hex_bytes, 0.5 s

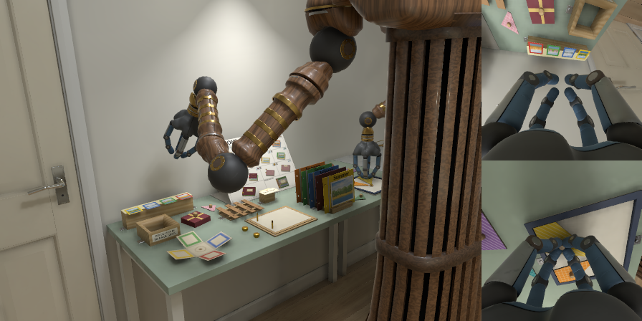R 603 618 1842, 1 100 -1, -41 -1 -91, 8, tips 0 -13 178, 14 1 178, 0 15 178, -14 0 178. L -256 346 1415, -46 85 27, 0 31 -95, 24, tips 0 22 179, 22 0 179, 0 -22 179, -21 0 179. Camera 646, -1 27 96, 100 5 0

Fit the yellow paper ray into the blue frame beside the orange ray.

8067F381F8177FB801FFF7FA7D982083B7F681E80683A82E7C77FD82C7FE803801800800800E03800800800800800800800800800800800800
